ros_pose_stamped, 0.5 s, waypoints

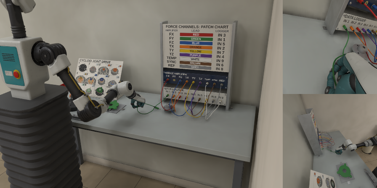R 452 -407 30, 15 20 -97, 79 -62 -1, 0, tips 16 41 106, 19 50 108, 7 45 63, -10 43 56, -22 42 51. Base. Camera -932 -1103 736, 84 40 -36, 41 -91 -5
pose: {position: {x: 0.4524, y: -0.4067, z: 0.0304}, orientation: {x: -0.892, y: -0.434, z: -0.113, w: 0.058}}
gripper: {position: 0.0000}
thumb: {thumb_x: 0.0162, thumb_y: 0.0405, thumb_z: 0.1056}
index: {index_x: 0.0194, index_y: 0.0495, index_z: 0.1077}
middle: {middle_x: 0.0068, middle_y: 0.0447, middle_z: 0.0629}
ring: {ring_x: -0.0097, ring_y: 0.0427, ring_z: 0.0556}
little: {little_x: -0.0217, little_y: 0.0416, little_z: 0.0511}
base: {forward: 0.0000, left: 0.0000, turn_left: 0.000}

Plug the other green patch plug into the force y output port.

pose: {position: {x: 0.3813, y: -0.4387, z: 0.0022}, orientation: {x: -0.869, y: -0.477, z: -0.114, w: 0.062}}
thumb: {thumb_x: 0.0184, thumb_y: 0.0479, thumb_z: 0.1015}
index: {index_x: 0.0214, index_y: 0.0421, index_z: 0.1030}
middle: {middle_x: 0.0068, middle_y: 0.0445, middle_z: 0.0627}
ring: {ring_x: -0.0100, ring_y: 0.0424, ring_z: 0.0562}
little: {little_x: -0.0212, little_y: 0.0414, little_z: 0.0515}
base: {forward: 0.0001, left: 0.0002, turn_left: 0.000}
